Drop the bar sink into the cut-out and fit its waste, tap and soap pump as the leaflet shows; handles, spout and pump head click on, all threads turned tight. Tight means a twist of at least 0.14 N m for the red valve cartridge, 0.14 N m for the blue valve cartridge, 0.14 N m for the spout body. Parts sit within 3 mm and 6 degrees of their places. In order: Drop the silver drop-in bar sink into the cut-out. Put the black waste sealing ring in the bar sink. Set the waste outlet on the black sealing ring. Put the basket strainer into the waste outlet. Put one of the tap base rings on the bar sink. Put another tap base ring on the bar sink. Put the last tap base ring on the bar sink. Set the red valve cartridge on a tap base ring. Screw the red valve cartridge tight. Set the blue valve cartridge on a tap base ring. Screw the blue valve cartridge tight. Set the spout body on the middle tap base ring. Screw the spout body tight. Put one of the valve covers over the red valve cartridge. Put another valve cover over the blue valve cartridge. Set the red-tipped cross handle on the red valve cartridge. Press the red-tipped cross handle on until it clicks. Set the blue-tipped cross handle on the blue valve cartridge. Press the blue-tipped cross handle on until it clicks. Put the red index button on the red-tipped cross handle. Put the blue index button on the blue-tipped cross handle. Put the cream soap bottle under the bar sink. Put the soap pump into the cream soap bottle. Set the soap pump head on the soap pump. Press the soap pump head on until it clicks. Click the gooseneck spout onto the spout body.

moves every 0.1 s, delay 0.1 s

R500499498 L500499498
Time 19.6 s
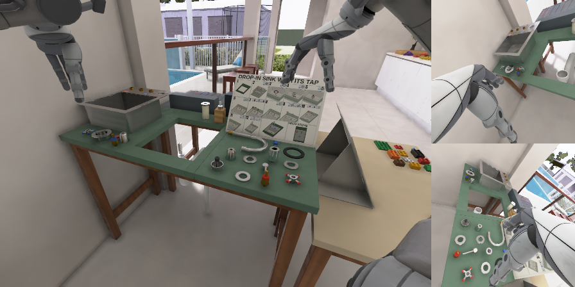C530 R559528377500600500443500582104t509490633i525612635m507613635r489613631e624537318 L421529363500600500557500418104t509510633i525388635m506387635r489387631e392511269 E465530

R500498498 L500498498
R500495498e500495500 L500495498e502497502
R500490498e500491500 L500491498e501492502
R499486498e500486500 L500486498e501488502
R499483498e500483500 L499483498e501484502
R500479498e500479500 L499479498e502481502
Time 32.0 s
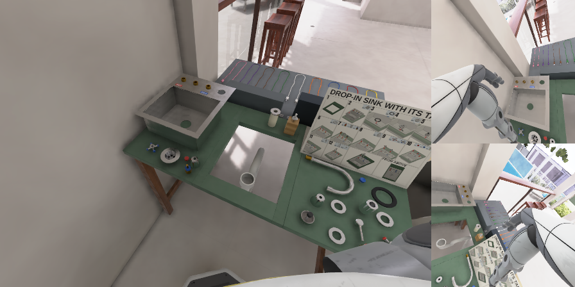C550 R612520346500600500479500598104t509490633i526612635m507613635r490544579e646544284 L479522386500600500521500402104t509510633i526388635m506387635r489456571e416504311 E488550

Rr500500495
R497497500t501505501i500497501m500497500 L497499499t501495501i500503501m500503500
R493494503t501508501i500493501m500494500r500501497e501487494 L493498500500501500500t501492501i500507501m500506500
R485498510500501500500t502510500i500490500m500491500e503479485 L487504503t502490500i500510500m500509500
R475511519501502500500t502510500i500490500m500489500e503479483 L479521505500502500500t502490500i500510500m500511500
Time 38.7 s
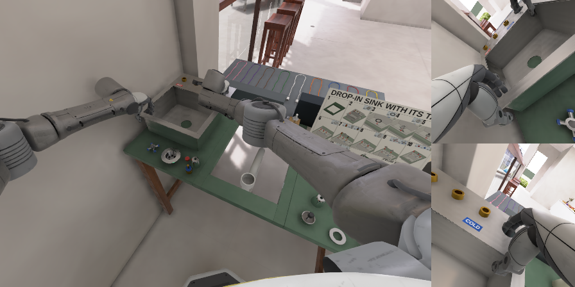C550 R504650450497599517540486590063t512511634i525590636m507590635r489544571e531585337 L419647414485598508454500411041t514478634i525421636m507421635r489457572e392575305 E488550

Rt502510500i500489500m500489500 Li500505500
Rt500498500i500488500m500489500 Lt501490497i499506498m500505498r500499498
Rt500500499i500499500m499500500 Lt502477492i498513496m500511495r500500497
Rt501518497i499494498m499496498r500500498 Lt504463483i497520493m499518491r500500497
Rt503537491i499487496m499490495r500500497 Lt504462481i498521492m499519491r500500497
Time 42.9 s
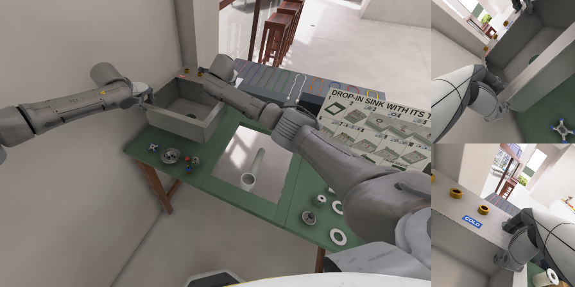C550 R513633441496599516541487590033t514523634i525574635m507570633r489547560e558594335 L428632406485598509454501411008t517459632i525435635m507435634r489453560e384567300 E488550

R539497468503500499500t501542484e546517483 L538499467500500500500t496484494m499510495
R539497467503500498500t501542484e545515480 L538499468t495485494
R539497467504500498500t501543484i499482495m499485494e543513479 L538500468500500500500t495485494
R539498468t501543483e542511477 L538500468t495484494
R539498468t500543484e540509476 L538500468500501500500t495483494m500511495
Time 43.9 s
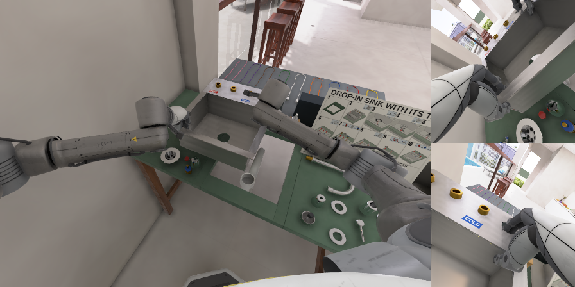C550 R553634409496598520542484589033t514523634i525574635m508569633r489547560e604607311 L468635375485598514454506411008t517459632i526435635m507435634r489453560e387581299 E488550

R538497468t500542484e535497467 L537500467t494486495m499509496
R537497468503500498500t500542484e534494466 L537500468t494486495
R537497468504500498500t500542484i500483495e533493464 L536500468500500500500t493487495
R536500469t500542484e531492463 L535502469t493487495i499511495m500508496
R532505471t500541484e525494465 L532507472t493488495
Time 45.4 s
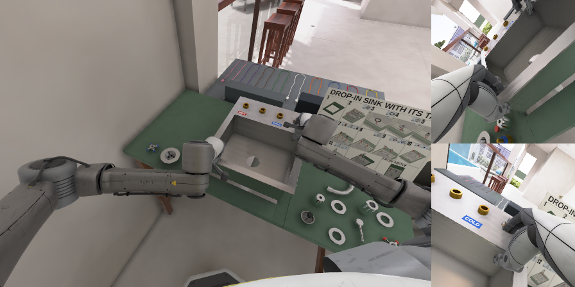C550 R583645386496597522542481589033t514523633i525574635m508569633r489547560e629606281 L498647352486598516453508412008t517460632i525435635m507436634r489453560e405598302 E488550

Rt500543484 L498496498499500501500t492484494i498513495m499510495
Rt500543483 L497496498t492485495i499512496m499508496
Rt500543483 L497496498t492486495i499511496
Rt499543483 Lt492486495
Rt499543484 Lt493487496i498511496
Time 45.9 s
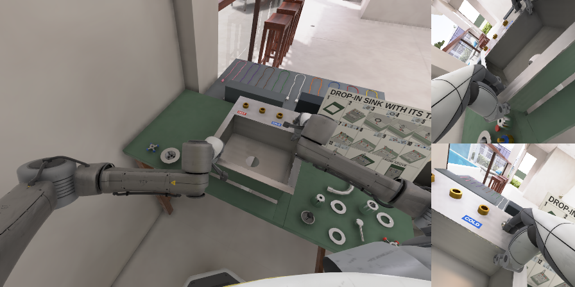C550 R582645386496597522542481589033t514522634i525574634m508569633r489547560e629606281 L497647352485598516453508412009t517460632i526435635m507435634r489453560e405598301 E488550

Rt499543484 Lt493488496
R500496499t499543484 L498497498t493488496
R501499499t499543484 L498500499t493488496i498510496m499507497
R501502499t499542484i500484496 L498503499t493488496
R500506499t499542484 L498507499t493488496
R500508499t499542484 L498509499t493488496m500508496
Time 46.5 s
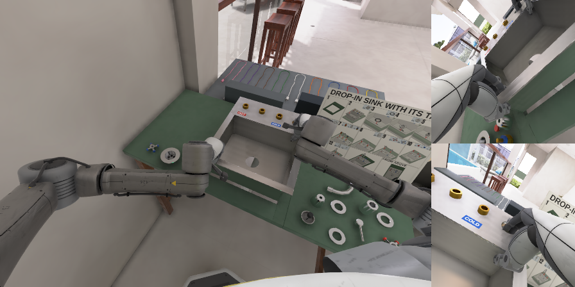C550 R582647386496597522542481589033t514522634i525574634m508569633r489547560e629606281 L497649352485598516453507412010t517461632i526435635m507435634r489453560e405599301 E488550

R500508498t499542484 L498509498t493488496i498511496
R500507498t499542484 L498508498t493487495
R500505498t499542484 L498506498t493487495
R500502498t499542484 L498503498t493487495
R501499498t499542484 L498500498t492486495i498512496m499509496
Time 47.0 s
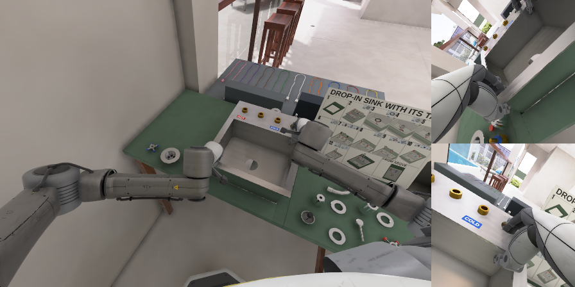C550 R582653386496597522542481589033t514522634i525574635m508569633r489547560e627609280 L497654353485598516453507412009t517460632i526435635m507435634r489453560e406602299 E488550

Rt499542484 Lt492486495
Rt499542484 Lt492486495
Rt499542484 L498497497t492486495
R500496498t499542484 L498498497t493487495
R500499498t499542484e499502499 L498501497t493487496i498511496
R500504497t499542484e498504498 L497506498t493487496m499508496
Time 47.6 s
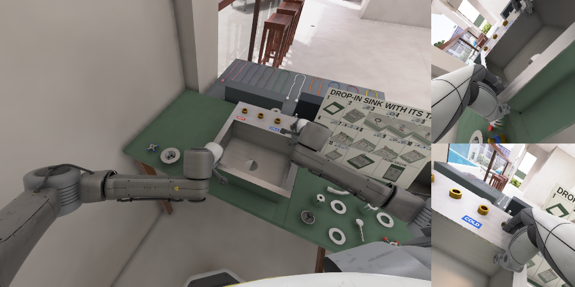C550 R582654386496597522542481589033t514522634i525574635m508569633r489547560e627610280 L497655353485598516453507412009t517460632i526435635m507435634r489453560e406603299 E488550

R500511497t499542484e495508496 L497513497500500500500t493487496
R499518496t499542484e493511494 L497519496t493488496
R500522496t499542484e491512494 L498523497t493489496i498510496m500507497
R500523497t499542484e491512495 L498524497t493489496
R501523499t499542484e491510497 L498521498498500501500t493489497
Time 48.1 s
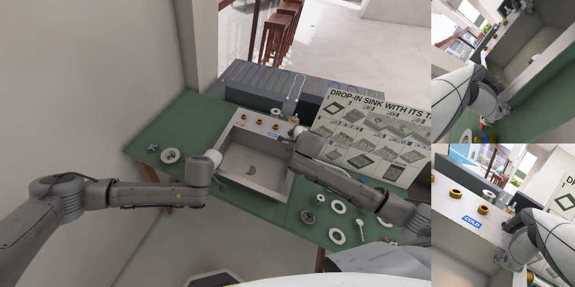C550 R582664386496597522542481589033t514522634i525574635m508569633r489547560e624613278 L497666352485598517453508412010t517461632i525435635m507435634r489453560e407607296 E488550

R501520499501499499500t498542484e492509499 L499516499497500501500t493488496
R501515500500499500500t498542484e493506501 L499509500497500501500t493488496
R501511500500499500500t498542484e495504502 L499505499497500501500t493488496
R501508500500499500500t498542484e496502503 L499502500496500502500t493489496
R501508499500500500500t498542484e496503504 L499500500496500502500t493490497i499510497
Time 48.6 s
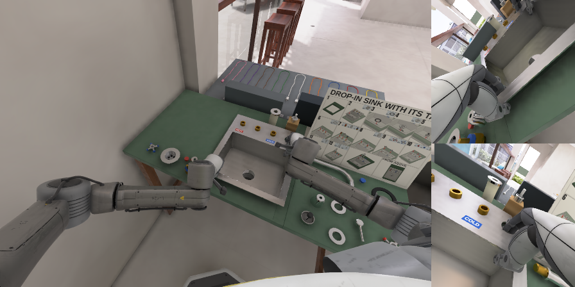C550 R582675386494598519542485589033t514522634i525574635m508569633r489547560e621617278 L497674352484598512453503412010t517461633i525435635m507435635r489453560e410610295 E488550

R501507499500500500500t498542484e496502504 L499499500497500502500t493490497
R501504500500499499500t498542484e497502503 L499500499497500501500t493489496i499509497
R501500499t499542484e497502502 Lt494490496m500506497
Rt498542484e498502500 Lt494491497i498508497
R501497499t499542484 Lt494491497i498509497
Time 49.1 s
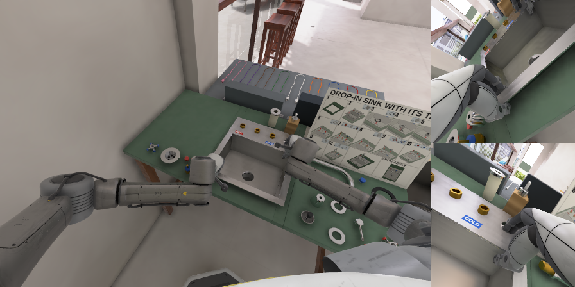C550 R583679387493599515543489590033t514522634i525574635m508569633r489547560e620617280 L497674353482598508453499412010t517461632i526435635m507435634r489453560e412608297 E488550

Rt499542484 Lt494488496i498510496m499507497
Rt499542484 L499502499501500500500t496492498i499507498m499505498
R501497499t499542484 L499501499t499498500i500502500m500501500
R500499499t499542484 L498500498t500500499i500499500m500499500
R500500499t499542484 L498499499t500501500
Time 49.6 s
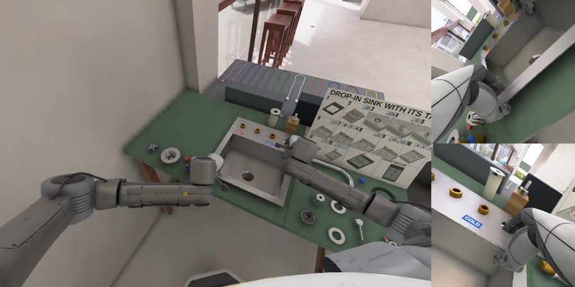C550 R583679387493599515543489590033t514522634i525574635m508569633r489547560e620618280 L497674354481598509453499412012t517461632i526434636m508434635r489453560e412609297 E488550

R500500499t499542484 Lt500502500i500500499m500500499
R500501499t499542484 L499498499i500500499m500500499
R500502499t499542484 Lt499504500i500497499m500497499
Rt499542484 Lt499509501i499492500m500492500r500502504
R500500499t499542484 Lt498513501i499487500m499487500r500503507
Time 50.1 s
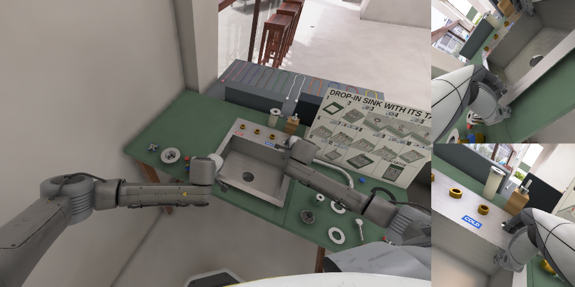C550 R583681387493598516543488590032t514523634i525573634m508568632r489547560e619618280 L497674353482598509453499412023t515469633i526430635m508430635r489453560e412609297 E488550

Rt499542484 Lt498512501m499488500r500503507
Rt499542484i500486497 Lt498511501i500495500m499494500r500501506
Rt499541484 Lt499508500r500501505
R500496499t499541485 Lm500501501
R499495499502497499500t498540485 Lt500501500r500500502
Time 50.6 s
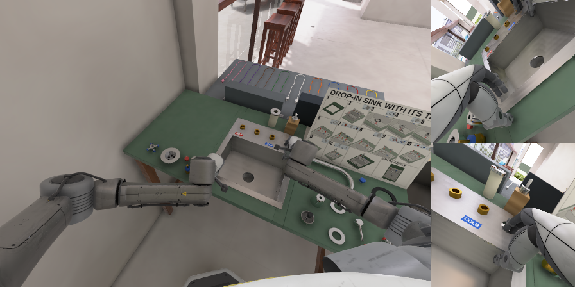C550 R583681387493598516543488590032t514523634i526573635m508568632r489547560e619619279 L497674353482598509453499412049t513483634i526419635m507418635r489457570e411609297 E488550

R499494499502496499500t498540485m498488495 Lt501496500
R499493499501496499500t498539486i500486497m498489496
Rt498538486 Lt501495500
Rt498538486m498490496 Lt501496500
Rt498538486
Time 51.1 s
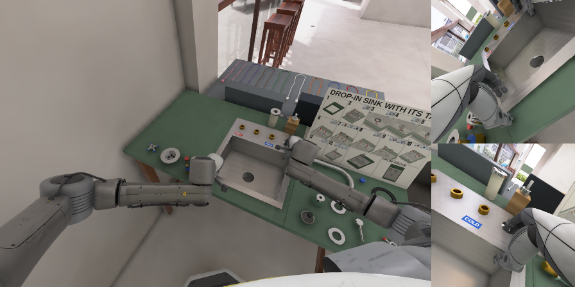C550 R582680387492598516540488591032t514522634i525574635m507568632r489547560e620618279 L497674353482598509453499412045t514480634i526419635m507419636r489456571e411609297 E488550

Rt498538486i500486496m498490496 Lt500497500
R500496498t498537487
R500495498501500499500t498538487
R500494498501502499500t498539486
R500494497502503498500t498540485m498489496
R500494497502503498500t498540485e497502502
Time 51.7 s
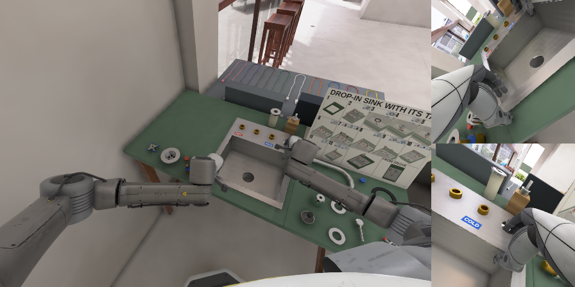C550 R582680387493598516542488590032t514522634i525572634m507568632r489547560e619618279 L497674353482598509453499412043t514478634i526419635m507419636r489456571e411609297 E488550

R500494498501503499500t498541485i500487497e498501503
Rt498541485m499488495e498500503 Lt500499500
Rt498541485
Rt498540485i500488497 Lt500500501
Rt497538487i500489498
Rt497538487
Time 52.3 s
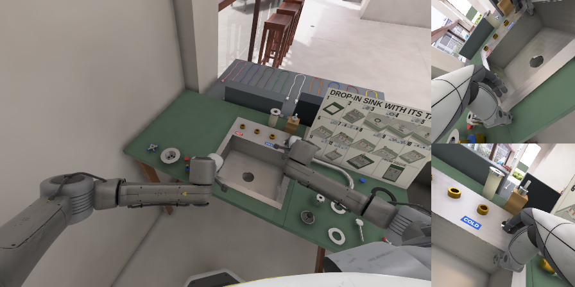C550 R582680387494598517544488589032t514522634i526572634m507568633r489547560e619619279 L497674353482598509453499412043t514478634i526419635m507419636r489456571e411609297 E488550

R500497499t497538487 Lt500501500
Rt497538487m498489496
Rt497537487 Lt500502499
Rt497537487m498490496
Rt497537487i500489497
Rt497536487 Lt500502500
R500495499501499500500t497537487
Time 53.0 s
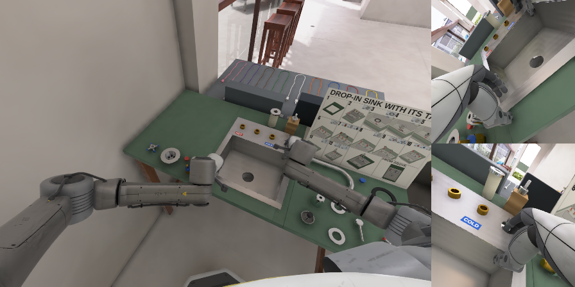C550 R582680387494598517544488589032t514522634i526573635m507569633r489547560e618619279 L497674353482598509453499412043t514479634i526419635m507419636r489456571e412609297 E488550

R500494499501496500500t497538487m498489496
R500494499501494499500t497539486i500488498
R500494500501494499500t497540485i500487497
R500494499501496499500t497540485
Rt497539486i500485496
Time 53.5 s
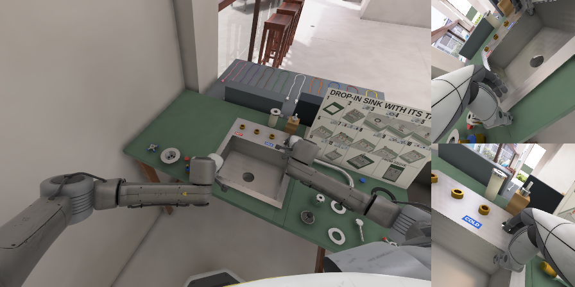C550 R582680387492598516539488591033t514522634i525574635m506568633r489547560e620617279 L497674353482598509453499412044t514479634i526419635m507419636r489456571e411609297 E488550

Rt497539485
Rt497540485
Rt497540485i500485496
R499496499t497541484m499489495 Lt500501501
R499497499t497541484
Rt497541484
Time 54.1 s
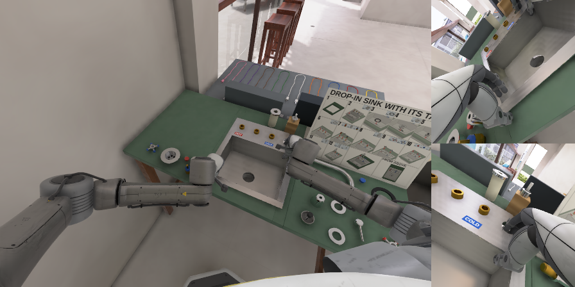C550 R582680387492598516539488591032t514522634i525573634m506568632r489547560e620617279 L497674353482598509453499412044t514479634i526419635m507419636r489456571e411609297 E488550

R500497498t497542484i500485496m499489496
Rt497542484 Lt500501500
Rt497542484
Rt497541484
Rt497541484
R500497498t497541484
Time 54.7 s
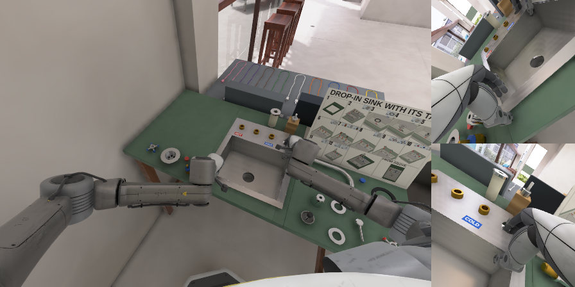C550 R582680387492598516539488592032t514522634i525573634m507568632r489547560e620617279 L497674353482598509453499412044t514479634i526419635m507419636r489456571e412609297 E488550

Rt497541485
Rt497541485
Rt497541485 Lt500501499
Rt496540485 Lm500500499
Rt496540485i500486497
R501495498502500499500t496540485
R501494498502502499500t496540485 Lm499500500
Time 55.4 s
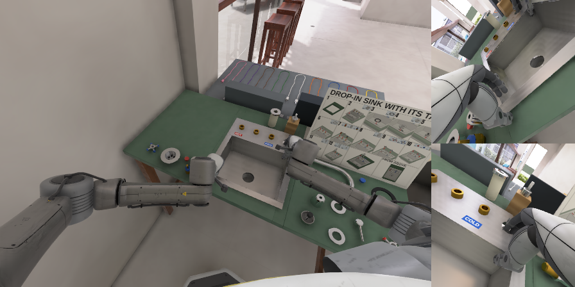C550 R582680387492598516539488592032t514522634i525573634m507568632r489547560e620617279 L497674353482598509453499412044t514480633i526419635m507419635r489456571e411609297 E488550

R500494498501503498500t496540485m499489496
R500494498501504498500t496539485 Lt500499500
R500494498501503499500t496539486i500487497m498490496
Rt495538486i500488497
Rt495538486i500489497 Lt500499501m500501501
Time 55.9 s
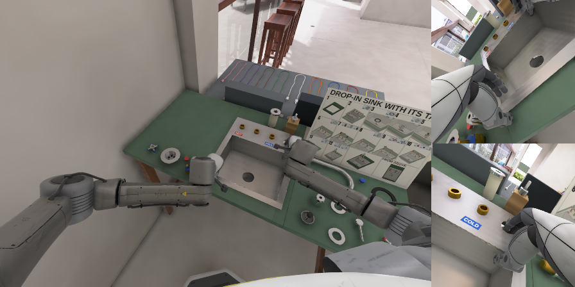C550 R582680387494598517544488589032t514522634i525572635m507568633r489547560e619619279 L497674353482598509453499412045t514480633i526419635m506419635r489456571e411609297 E488550

Rt495537486
Rt495538486 Lm501500500
R500496499t495539486
Rt496540485i500488497m499489496e499500503
R500496499t496540485
Rt496540485
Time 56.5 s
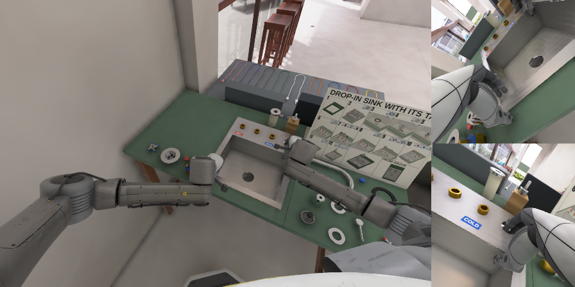C550 R582680387494598517543488589032t514522634i525572634m507568633r489547560e619619279 L497674353482598509453499412044t514479634i526419635m507419635r489456571e411608297 E488550

Rt496540485
Rt495540485
Rt495540485
R500496499t495539485
R500497499t495539485 Lt500500499
Rt495539485
Rt495540485
Rt495540485
Rt495540485
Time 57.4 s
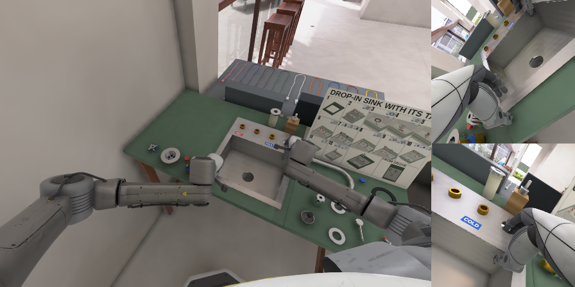C550 R582680387493598517544488589032t514522633i525572634m507568633r489547560e619619279 L497674353482598509453499412044t514479633i526419635m507419635r489456571e412609297 E488550

R500499499t498535489i500489498
Rt497517496i500495499m499495498 L499493499
Rt500499500i500499500m500499500 L499484499
R500495499i500500499m500501500 L494472499500499499500e491485508
R500495498i500501500 L486462498500497499500e483480508
R499495497t500502500i500502500m500501500 L473461498499495499500e474480503
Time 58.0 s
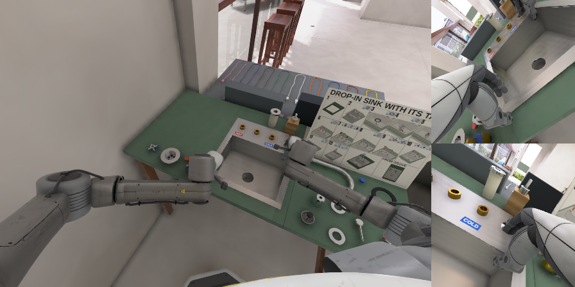C550 R583681387494598517544488589037t513518634i525573634m507569633r489547560e618619279 L496668353482598509453499412044t514479633i526419635m507419635r489456571e409606298 E488550

R499494498t500501499i500502500m500501499 L461467498499493498500e467483495
R499489498t500498499i500505500m500507500r500499502 L452471499499490497500e462485489
R499482498t499497500i501511501m499513501r500498505 L449475499498487496500e463487485
R498469496500499499500t499494500i501516500m499517500r500499506 L449476498498484495500e465489483
R496457493500496499500t499492501i501518500m498518500r500499506e518479505 L449476498498482495500e467489482
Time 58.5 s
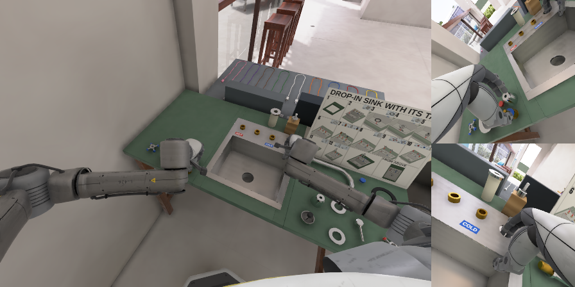C550 R583677387494598517544487589048t513516633i525581635m508580635r489546562e620618279 L476651353486599505467500405044t514479633i526419635m507419635r489456571e392597294 E488550

R491455485498491499500t499495500i500509499m500510500r500499505e523473503 L449477498499481495500e469489480
R485457478496485499500i499500500m500502500r500498505e525468501 L450477499499481495500e470488479
R481459473495478498500t500501500m501497500e528461502 L450477499499483495500e470485478
R479461470494472496500i500497501m500498501e530452504 L449477498500486496500e470483477
R479461469493469495500m500499501 L449479498500489497500e471481476
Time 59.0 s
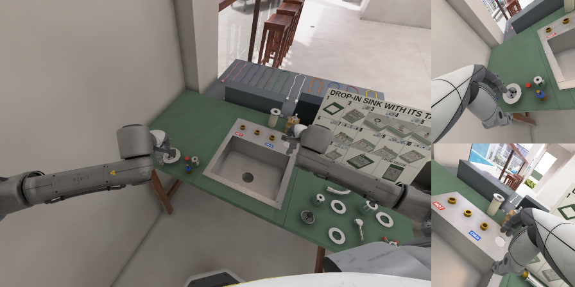C550 R577655379493599512523490597067t512509634i525593635m507593635r489543571e633603280 L450639353496600499500499400044t514479633i526419635m507419635r489456571e374591283 E488550

R478461469493469495500 L450482498500491498500e473480475
R478463468494474496500 L461492499500494499500
R478466468496480497500 L476503499500497499500
R482479474497487498500 L489507499
R488494482498492499500
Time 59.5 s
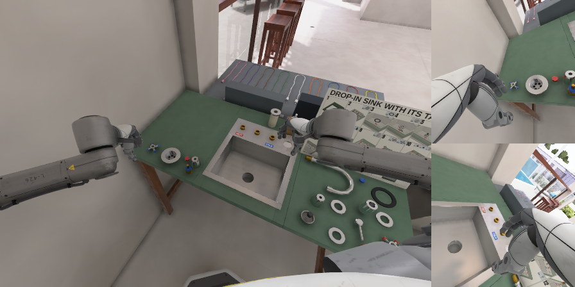C550 R567635363499600501475499597066t512510634i526592636m507592636r489543571e644577283 L429634353500600499514499401044t514479633i526419635m507419635r489456571e362583272 E488550

R495502491 L500500499
R498502496
hold
hold
hold
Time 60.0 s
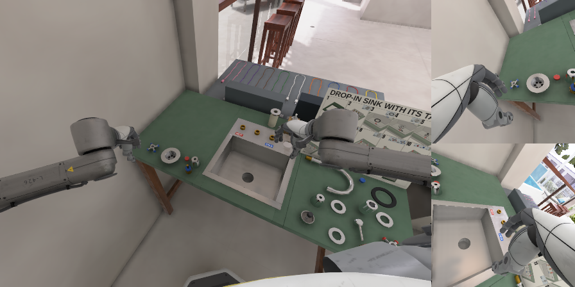C550 R563635358500600500468500595066t512510634i526592636m507592636r489543571e644576283 L428635353500600499514499401044t514479633i526419635m507419635r489456571e362584271 E488550

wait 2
R499499499 L501499499
hold
R499499499
L500500499
hold
Le502506500
Le508524494
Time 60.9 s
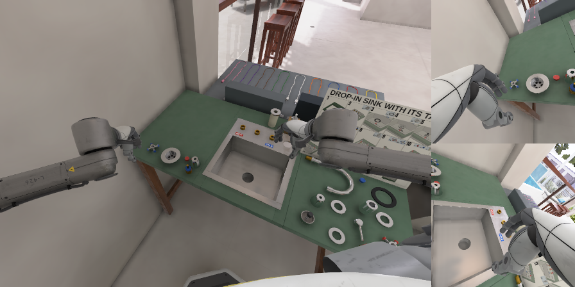C550 R563635358500600500468501595066t512510634i526592636m507592636r489543571e644576283 L429635353500600499514499401044t514479633i526419635m507419635r489456571e362584271 E488550

Le515541489
Le522549488
Le527550488
L500499499e532550489
Le537548491
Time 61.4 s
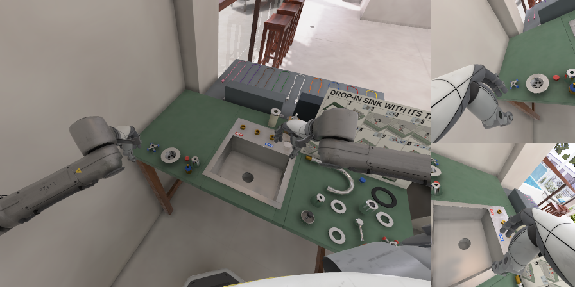C550 R563634358500600500468501595066t512510634i526592636m507592636r489543571e644576283 L429635353501600499514499401044t514479633i526419635m507419635r489456571e371603266 E488550

Le542545492
Le546542493
Le549538495
Le540528498
R499499499 L500500499
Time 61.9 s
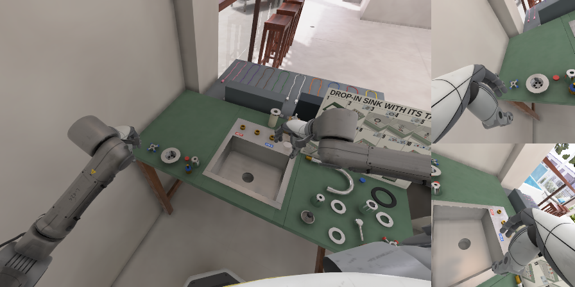C550 R563634358500600500468501595066t512510634i526592636m507592636r489543571e644576283 L429635353501600499514499401044t514479633i526419635m507419635r489456571e393627261 E488550

hold
L499499499
hold
hold
B502502495
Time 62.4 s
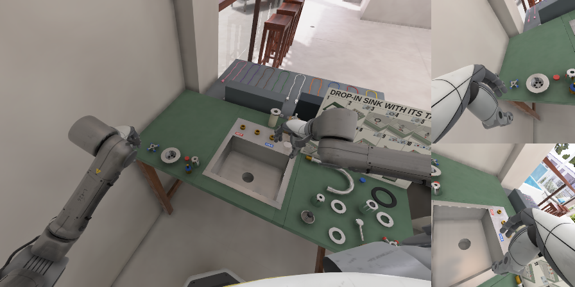C550 R563634358500600500468501595066t512510634i526592636m507592636r489543571e644576283 L429635353500600499514499401044t514479633i526419635m507419635r489456571e398630261 E488550

B508505485
B514510472
B520514460
B526517449
B532520440
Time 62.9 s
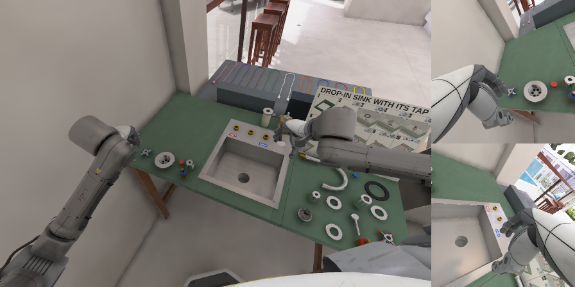C550 R562634359500600500468500595066t512510634i526592636m507592636r489543571e643576284 L428634353500600499514499401044t514479633i526419635m507419635r489456571e397630262 E488550

B535522432
B538524427
B540525424
B541525422
B539524423
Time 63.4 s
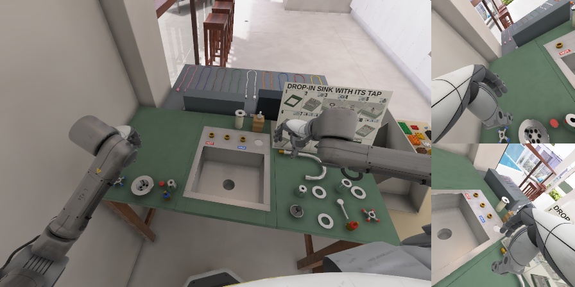C550 R563634359500600500468500595066t512510634i526592636m507592636r489543571e644576284 L429634353500600499514499401044t514479633i526419635m507419635r489456571e397629262 E488550

B538524426
B535522432
B531520439
B526517449
B520513460
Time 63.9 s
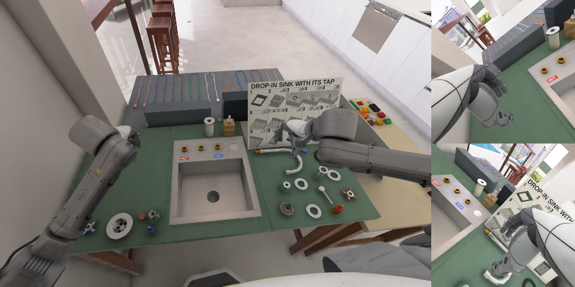C550 R563634358500600499468501595066t512510634i526592636m507592636r489543571e644575283 L429635353500600499514499401044t514479633i526419635m507419635r489456571e398629261 E488550

B514509472
B507505485
hold
hold
hold
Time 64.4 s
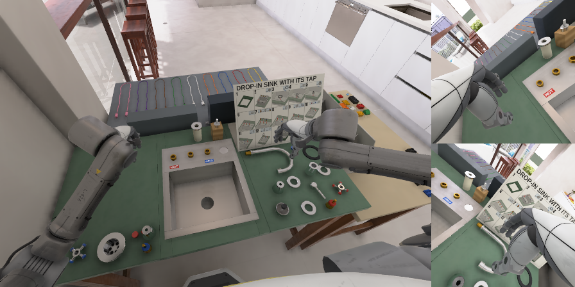C550 R563634358500600499468501595066t512510634i526592636m507592636r489543571e644575282 L429635352500600499514499401044t514479633i526419635m507419635r489456571e398629260 E488550

hold
hold
hold
hold
hold
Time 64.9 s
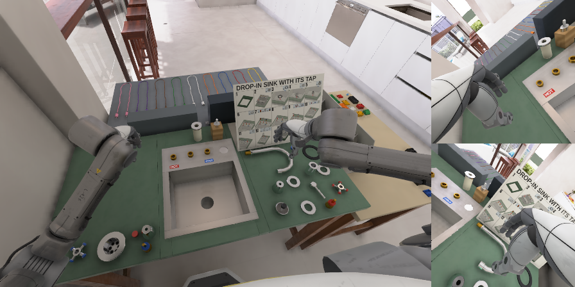C550 R563634358500600499468501595066t512510634i526592636m507592636r489543571e644576283 L429635353500600499514499401044t514479633i526419635m507419635r489456571e398629261 E488550

R494494500t500502500i500499500m500498500 L504496497i500501500m500501500
R486493504t501505500i500496500m500495500 L510497497t501496500i500505500m500505500
R472503509t501508500i500492500m500491500 L520509496t501493501i500508500m500508500
R461517512500501500500t502511501i500490500m500489500 L528524494500499500500t502490501i500510500m500510500
R456526506t502511501i500489500m500489500 L532534492t501490501i500511500m500511500
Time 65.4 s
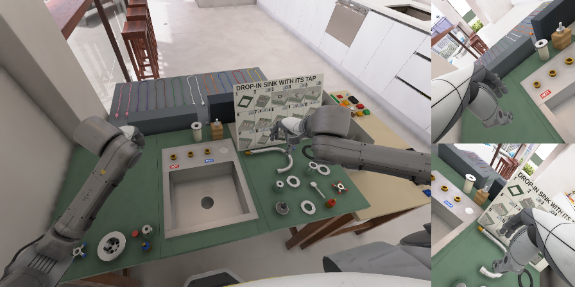C550 R557634361500600499468501595057t513514634i526588636m507587636r489543571e640581289 L433635352500600499514499401037t514476634i526424635m507424635r489456571e400631262 E488550

R456529496501501500500t502510500i500489500m500489500 L533537492501499500500t501494500i500504500m500505500
R461529480501501500500t502509500i500489500m500489500 L532538491t501496500i500504500m500504500
R468527466501501500500t502510500i500489500m500489500 L531538491501499500500t500497499
R475524456501502500500t501509500i500494500m500494500e484532485 L528539492t501486495i499508498m499507497r500500498
R480522452t501504500i500494500m500496500 L524539493t500498500i500501500m500501500r500501500
